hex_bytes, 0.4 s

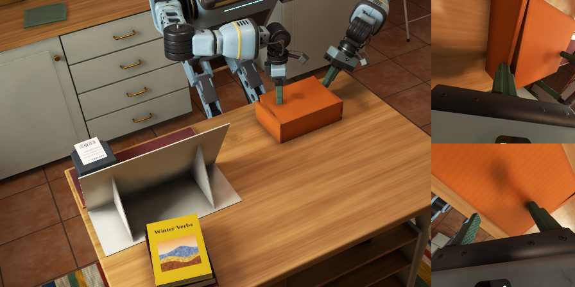R 125 1062 1521, 2 100 -6, -6 -6 -100, 92. L 292 1079 1581, -53 81 -25, -74 -59 -32, 0. Base. Camera 1163, -5 64 77, 100 9 0

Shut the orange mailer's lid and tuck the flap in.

7ED7E58A08887C08092A7800800800800800800FFF800800800
